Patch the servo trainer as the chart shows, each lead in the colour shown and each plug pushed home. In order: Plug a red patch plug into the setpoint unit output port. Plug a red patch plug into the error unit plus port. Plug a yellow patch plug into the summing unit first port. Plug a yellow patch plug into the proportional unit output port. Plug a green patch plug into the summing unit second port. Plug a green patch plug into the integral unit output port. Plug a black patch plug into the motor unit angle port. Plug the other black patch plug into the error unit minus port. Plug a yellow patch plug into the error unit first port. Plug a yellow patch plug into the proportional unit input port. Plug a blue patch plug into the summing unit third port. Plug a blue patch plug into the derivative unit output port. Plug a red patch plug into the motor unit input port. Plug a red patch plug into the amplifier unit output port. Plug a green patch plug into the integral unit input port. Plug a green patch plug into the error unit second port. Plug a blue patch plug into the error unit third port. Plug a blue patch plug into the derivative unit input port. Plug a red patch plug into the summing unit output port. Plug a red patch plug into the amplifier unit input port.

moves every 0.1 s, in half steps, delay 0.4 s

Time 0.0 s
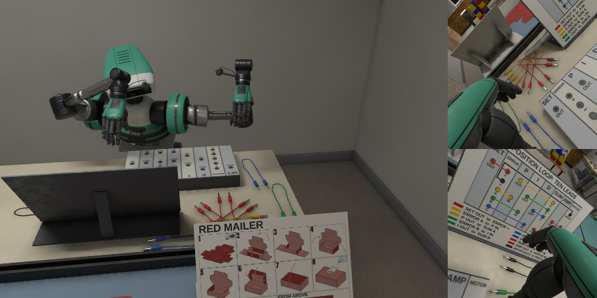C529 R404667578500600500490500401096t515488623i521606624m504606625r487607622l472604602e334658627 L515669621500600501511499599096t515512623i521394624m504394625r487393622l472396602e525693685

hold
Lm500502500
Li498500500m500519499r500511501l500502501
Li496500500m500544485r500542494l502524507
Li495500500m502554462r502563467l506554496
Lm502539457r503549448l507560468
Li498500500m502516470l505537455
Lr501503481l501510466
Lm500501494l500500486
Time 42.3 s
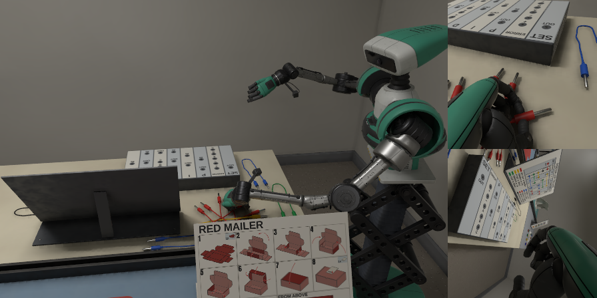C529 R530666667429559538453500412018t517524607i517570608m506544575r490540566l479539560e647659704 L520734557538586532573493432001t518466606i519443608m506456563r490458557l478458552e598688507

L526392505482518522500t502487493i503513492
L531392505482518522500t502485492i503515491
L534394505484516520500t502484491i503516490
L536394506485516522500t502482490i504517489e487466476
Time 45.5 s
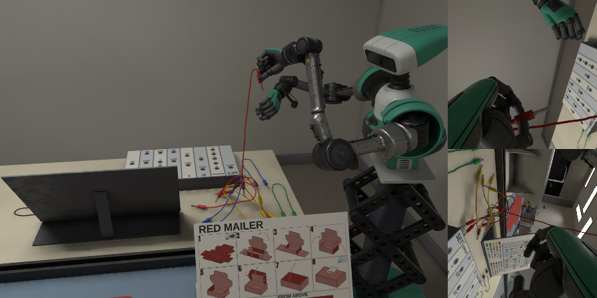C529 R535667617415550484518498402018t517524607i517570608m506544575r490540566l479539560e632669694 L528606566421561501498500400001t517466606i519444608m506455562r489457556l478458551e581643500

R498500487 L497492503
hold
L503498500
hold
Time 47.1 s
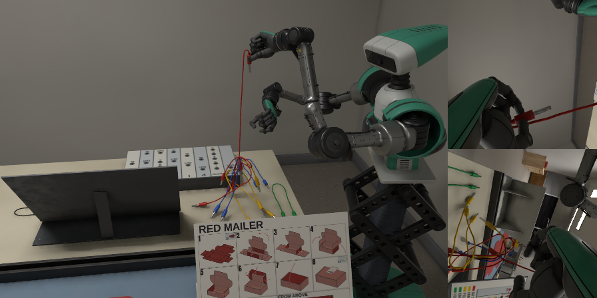C529 R531671594426545449556500417018t517524607i517570608m506544575r490540566l479539560e617675678 L519593574412546511487500401001t517466606i519444608m506455562r489457556l478458551e579638507

hold
hold
L501498499
hold
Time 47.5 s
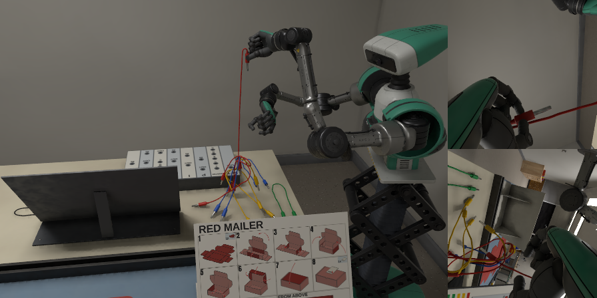C529 R531671592428544446560500420018t517524607i517570608m506544575r490540566l479539560e616675676 L519592575411544512486500401001t517466606i519444608m506455562r489457556l478458551e578638508

hold
hold
hold
hold
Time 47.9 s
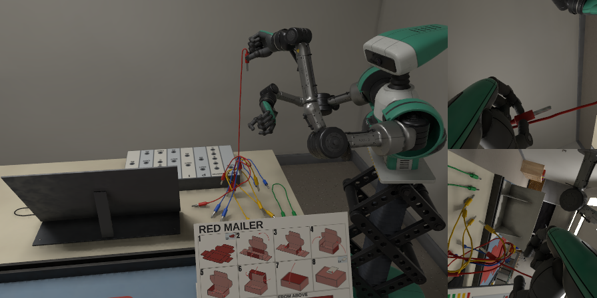C529 R531671592428544446560500420018t517524607i517570608m506544575r490540566l479539560e616675676 L518592575411544512486500401001t517466606i519444608m506455562r489457556l478458551e578638507

hold
hold
hold
L501506499
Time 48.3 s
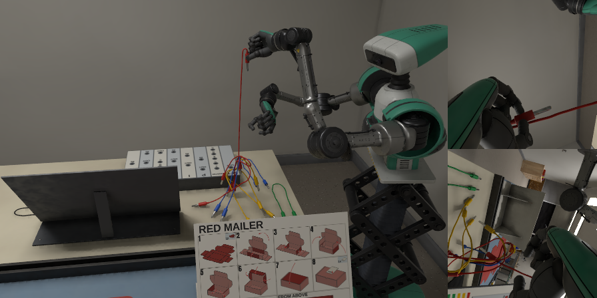C529 R531671592428544446560500420018t517524607i517570608m506544575r490540566l479539560e616675676 L518592575411544512486500401001t517466606i519444608m506455562r489457556l478458551e578638507

L501514493
L503524489t503482489
L502530486
L502534483
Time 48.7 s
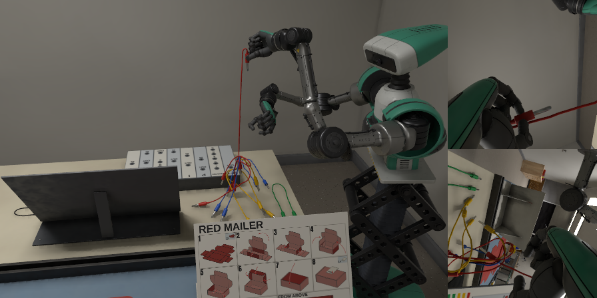C529 R531671592428544446560500420018t517524607i517570608m506544575r490540566l479539560e616675676 L518592575411544512486500401001t517466606i519444608m506455562r489457556l478458551e578638507

L502532480
L504530479
L502526474
L503524473
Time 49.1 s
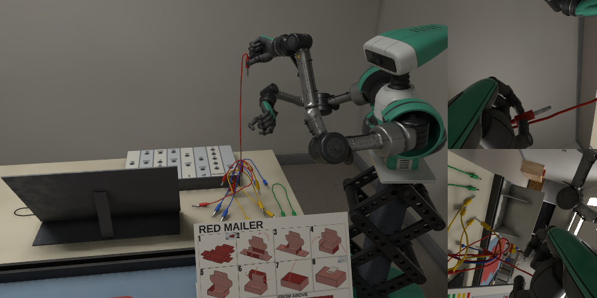C529 R531671592428544446560500420018t517524607i517570608m506544575r490540566l479539560e616675676 L519597573411544512486500401001t517466606i518444608m506455562r489457556l478458551e579642505

L505524472
L505526472
L503524470
L502520477
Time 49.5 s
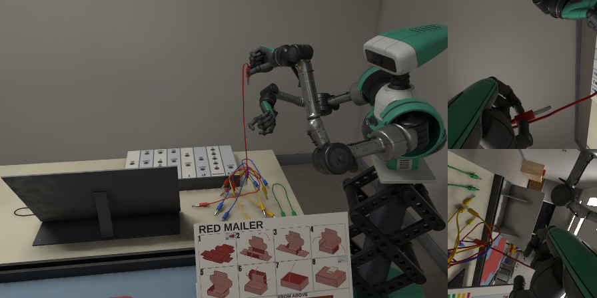C529 R531671592428544446560500420018t517524607i517570608m506544575r490540566l479539560e616675676 L519604568411544512486500401002t518466606i518444608m506455562r489457556l478458551e582649498

L501512484
L501506493
hold
hold
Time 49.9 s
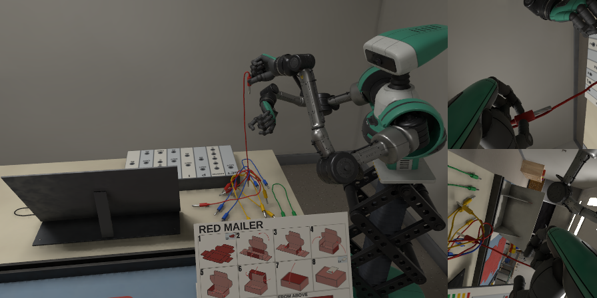C529 R531671592428544446560500420018t517524607i517570608m506544575r490540566l479539560e616675676 L520609562411544512486500401002t517466606i518444608m506455562r489457556l478458551e585653494

hold
hold
hold
hold
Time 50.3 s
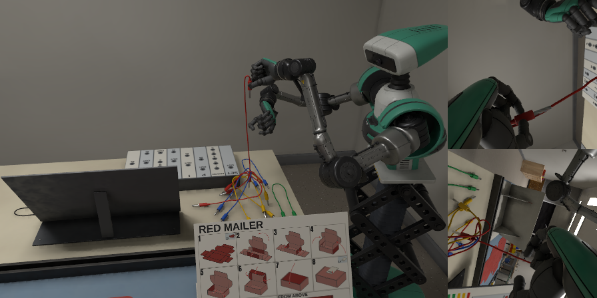C529 R531671592428544446560500420018t517524607i517570608m506544575r490540566l479539560e616675676 L520611560411544512486500401002t518466606i518444608m506455562r489457556l478458551e586655493

hold
hold
hold
hold
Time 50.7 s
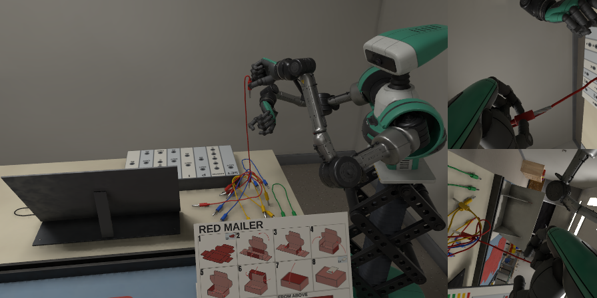C529 R531671592428544446560500420018t517524607i517570608m506544575r490540566l479539560e616675676 L520611560411544512486500401002t518466606i518444608m506455562r489457556l478458551e586655493

hold
hold
hold
hold
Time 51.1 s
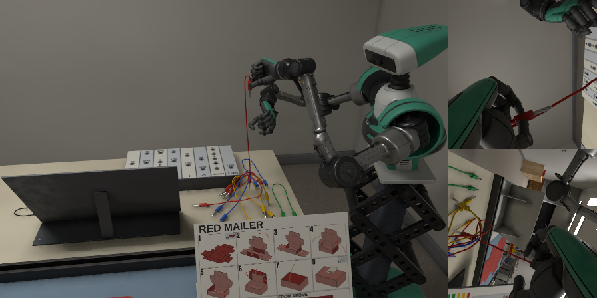C529 R531671592428544446560500420018t517524607i517570608m506544575r490540566l479539560e616675676 L520611560411544512486500401002t518466606i518444608m506455562r489457556l478458551e586655493

hold
hold
hold
hold
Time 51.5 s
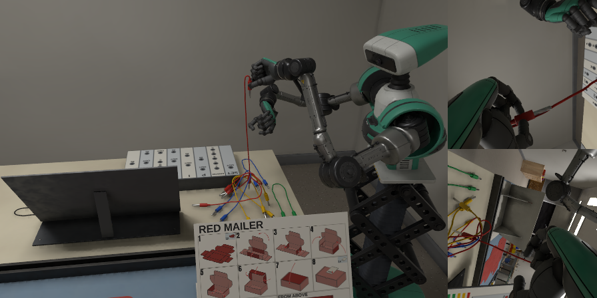C529 R531671592428544446560500420018t517524607i517570608m506544575r490540566l479539560e616675676 L520611560411544512486500401002t518466606i518444608m506455562r489457556l478458551e586655493

hold
R501508490501500499500t500498500i500502500
R501520479
R499532466503500497500
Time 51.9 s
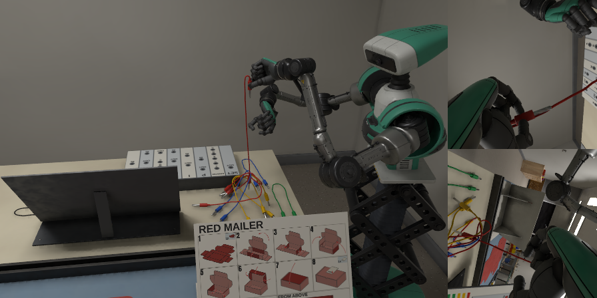C529 R531671592428544446560500420018t517524607i517570608m506544575r490540566l479539560e616675676 L520611560411544512486500401002t518466606i518444608m506455562r489457556l478458551e586655493

R497540459503500494500
R497544453504500493500e485504478
R497544453505500494500
R497542453504500496500
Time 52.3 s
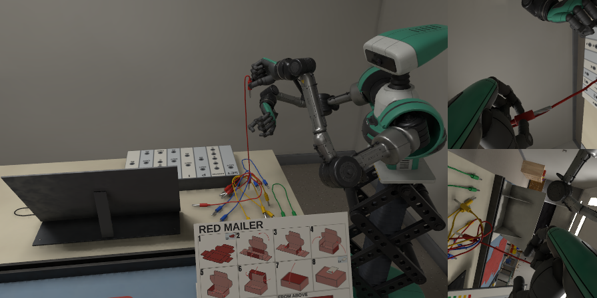C529 R531673590428545446560500420020t517523607i517572608m506544575r490540566l479539560e615676675 L520611560411544512486500401002t518466606i518444608m506455562r489457556l478458551e586655493

R497542456504500496500
R499536463504500496500
R501524473503500497500
R502512486
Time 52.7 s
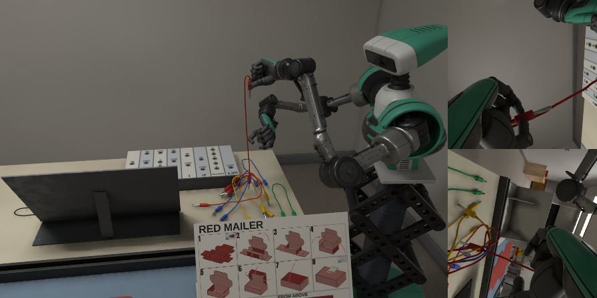C529 R530684580431550448560500420021t517522607i517572608m506544575r490540566l479539560e612678668 L520611560411544512486500401002t518466606i518444608m506455562r489457556l478458551e586655493

hold
hold
hold
hold
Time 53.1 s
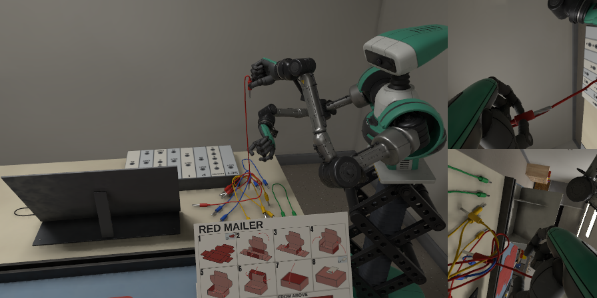C529 R530690573432553449560500420021t517522607i517572608m506544575r490540566l479539560e611679664 L520611560411544512486500401002t518466606i518444608m506455562r489457556l478458551e586655493

R493500496t500503500i500497500
R487502490t500505500i500495500
R481502485i500495500
R477504481i501495500
R475504479i501495500
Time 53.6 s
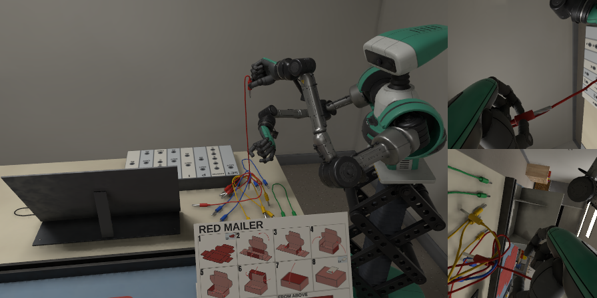C529 R530691573432553449560500420021t517522607i517572608m506544575r490540566l479539560e611679664 L520611560411544512486500401002t518466606i518444608m506455562r489457556l478458551e586655493

R475504479t501501500
R480502484500500500500t501502500i500498500
R486504489
R493508496t500502498i500496498m500500499l500500499
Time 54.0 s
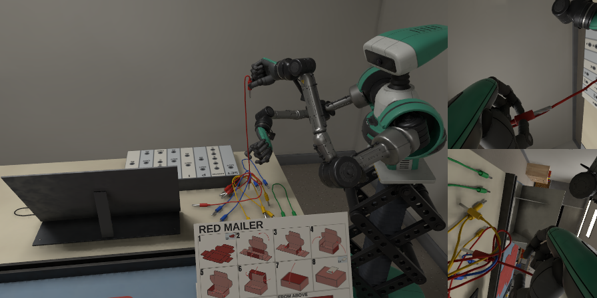C529 R526692570432553449560500420013t517527607i517567608m506544575r490540566l479539560e608678660 L520611560411544512486500401002t518466606i518444608m506455562r489457556l478458551e586655493

R499514499t500501500i500499500
R501524501t500502499i500498499
R503532503t500501501i500502501r500500501
R503534503m500500501
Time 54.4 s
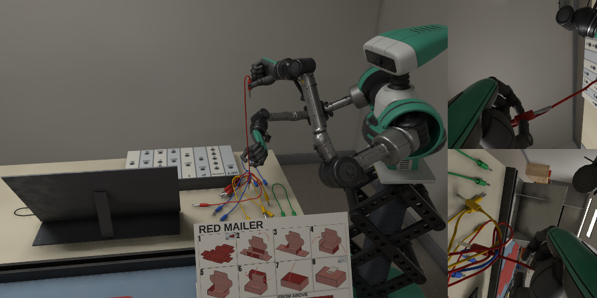C529 R522693566433553449561500420009t518529607i518563608m506544575r490540566l479539560e605677655 L520611560411544512486500401002t518466606i518444608m506455562r489457556l478458551e586655493

R501530501l500500501
R501526501
R500524500
R500522500 L501494501
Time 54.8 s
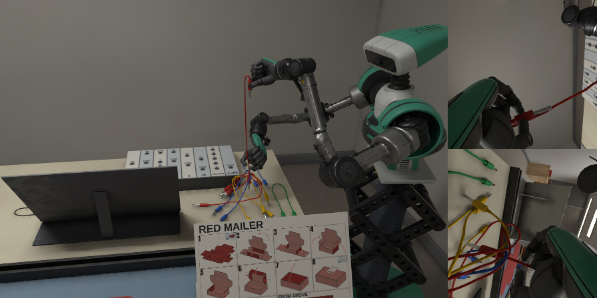C529 R522698566432553449561500420006t518531606i518562607m506543574r490540566l479539559e606679654 L520611560411544512486500401002t518466606i518444608m506455562r489457556l478458551e586655493

R500522500 L503488503
R500522500 L504480504
R500522500 L506476505
R501518501 L506472505
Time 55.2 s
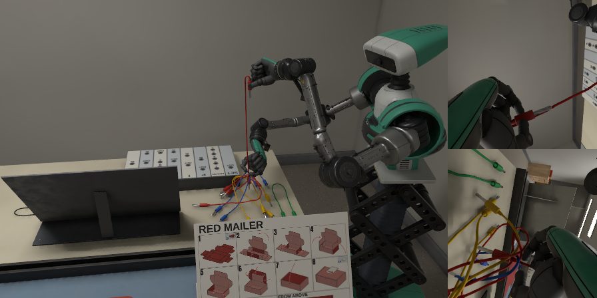C529 R522704567432553449561500420007t517531607i518563608m506543575r490540566l478539560e608681653 L520611560411544512486500401002t518466606i518444608m506455562r489457556l478458551e586655493

R500512500 L507474507
L507472507
L506474505
L506474505
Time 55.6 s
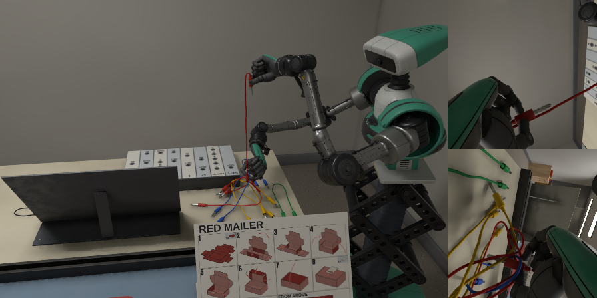C529 R522709567433553449561500420007t517531607i518563608m506543575r490540566l478539560e609683652 L521607561411544512486500401001t518466606i518444608m506455562r489457556l478458551e584651495

L506474505
L506478505t502486492i503513492
L504484504t501491495i502509495r500499499l500499500
Lt501492496i502508496
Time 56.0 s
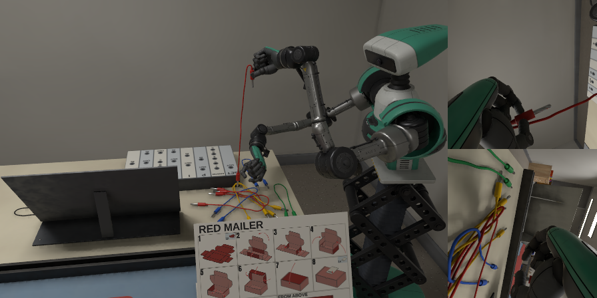C529 R522710566433553449561500420007t517531607i518563608m506543575r490540566l478539560e609683651 L522602562411544512486500401001t518466606i518444608m506455562r489457556l478458551e583648496

hold
Li501509495
L500498500
hold
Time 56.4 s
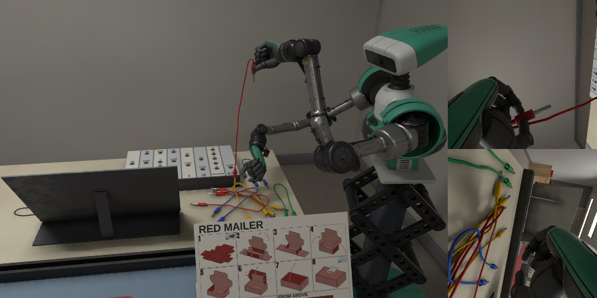C529 R522710567433553449561500420007t517531607i518563608m506543575r490540566l478539560e609683651 L523598563411544512486500401002t518466606i518444608m506455562r489457556l478458551e582645498

hold
hold
hold
hold
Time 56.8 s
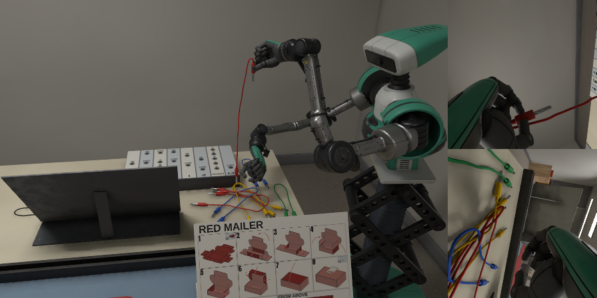C529 R522710567433553449561500420007t517531607i518563608m506543575r490540566l478539560e609683651 L523597563411544512486500401002t518466606i518443608m506455562r490456555l477458551e582644498

hold
hold
hold
hold
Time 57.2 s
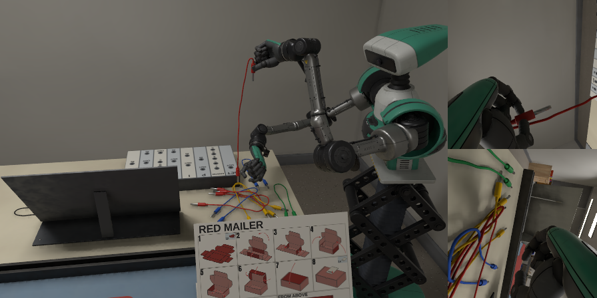C529 R522710567433553449561500420007t517531607i518563608m506543575r490540566l478539560e609683651 L523597563411544512486500401002t518466606i518443608m506455562r490456555l477458551e582644498

hold
hold
hold
hold
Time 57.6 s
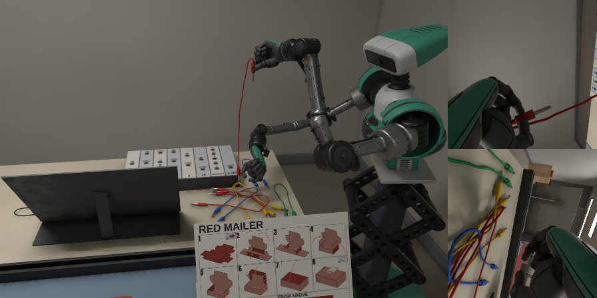C529 R522710567433553449561500420007t517531607i518563608m506543575r490540566l478539560e609683651 L523597563411544512486500401002t518466606i518443608m506455562r490456555l477458551e582644498

hold
hold
hold
hold
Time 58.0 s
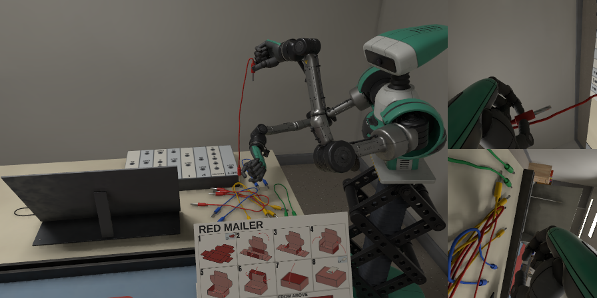C529 R522710567433553449561500420007t517531607i518563608m506543575r490540566l478539560e609683651 L523597563411544512486500401002t518466606i518443608m506455562r490456555l477458551e582644498

hold
hold
R514496511499500501500t500496500i499503500e509502522
R529490522t500492501i499507500
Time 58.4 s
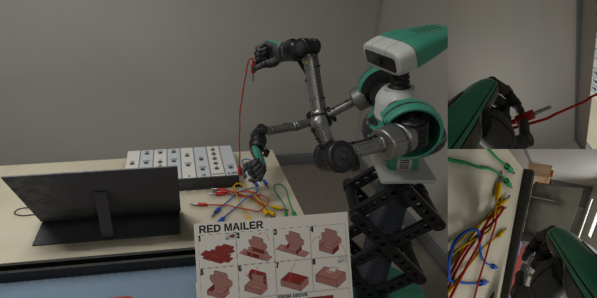C529 R522710567433553449561500420007t517531607i518563608m506543575r490540566l478539560e609683651 L523597563411544512486500401002t518466606i518443608m506455562r490456555l477458551e582644498

R543478533497500503500
R549462538496500504500t499497499
R544448538495500506500
R532436530496500504500
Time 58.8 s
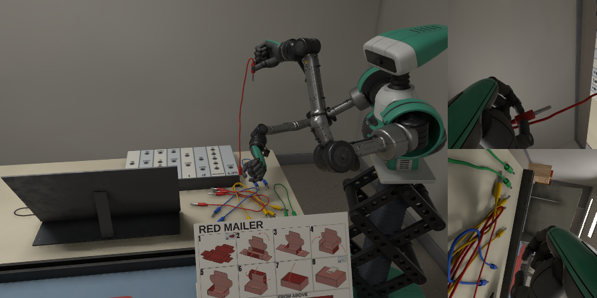C529 R523710567432553449560500420008t517530607i518564608m506543575r490540566l478539560e609683653 L523597563411544512486500401002t518466606i518443608m506455562r490456555l477458551e582644498

R520426522496500504500
R512420514496500504500
R503420508497500503500
R497422506497498503500e481470512
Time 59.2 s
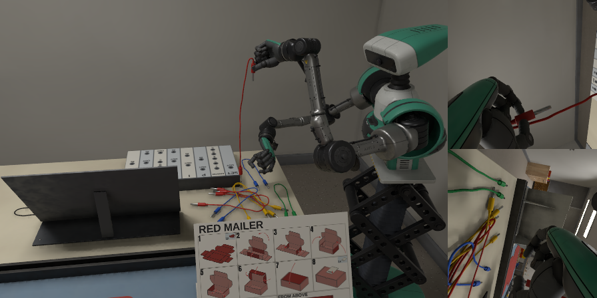C529 R532702575430549448560500420018t517524607i517570608m506543575r490540566l478539560e616685665 L523597564411544512486500401002t518466606i518443608m506455562r490456555l477458551e582644498

R494434503
R496452502500500503500
R497474500
R500492500499500501500
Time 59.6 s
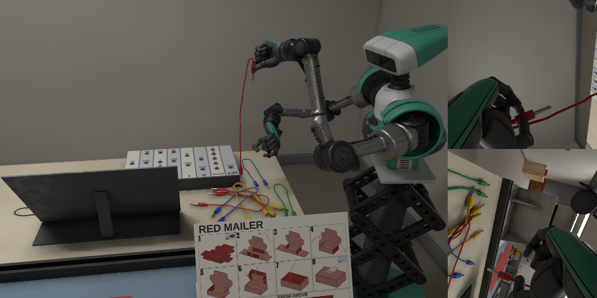C529 R535686578429546447560500420018t517524606i517570608m506543575r490540566l478539560e617682670 L523597563411544512486500401002t518466606i518443608m506455562r490456555l477458551e582644498

hold
hold
R496502493500508500500t500497500i500502499
R491506486501516499500t499494500i499506499
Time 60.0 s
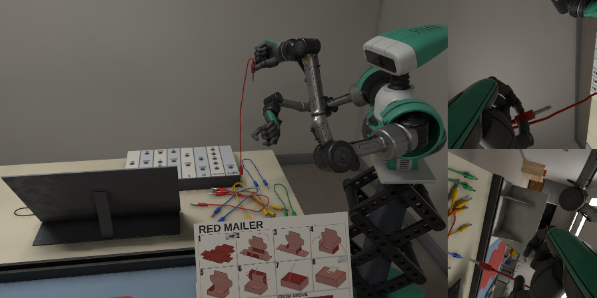C529 R534675579428544446560501420018t517524606i517570608m506543575r490540566l478539560e613677671 L523597563411544512486500401002t518466606i518443608m506455562r490456555l477458551e582644498

R487510479499522499500
R487512474499528499500 Lt500492496l501501500
R485514472499532499500t500499500
R484512471499534499500
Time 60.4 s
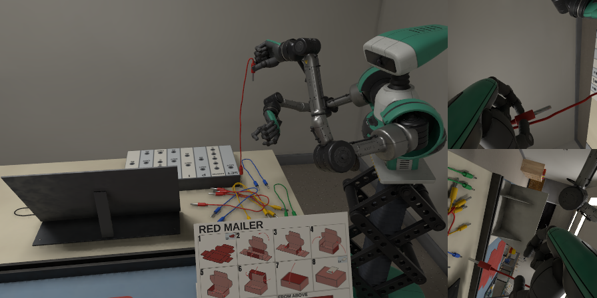C529 R533676578427544448558500419019t517523606i517571608m506543575r490540566l478539560e614678671 L523597564411544512486500401002t518466606i518443608m506455562r490456555l477458551e582644498

R482514469499534499500
R484512468500534500500
R484512468500534500500
R484512471499532499500
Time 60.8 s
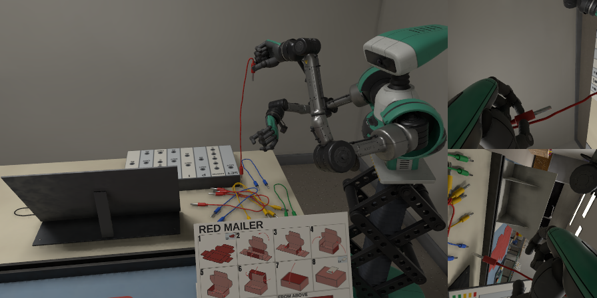C529 R530678574419545462542499409027t516518606i516576607m506543575r490540566l478539560e613678669 L523597563411544512486500401002t518466606i518443608m506455562r490456555l478458550e582644498

R487510476499526499500
R488508483500520500500
R493504493499512501500
hold
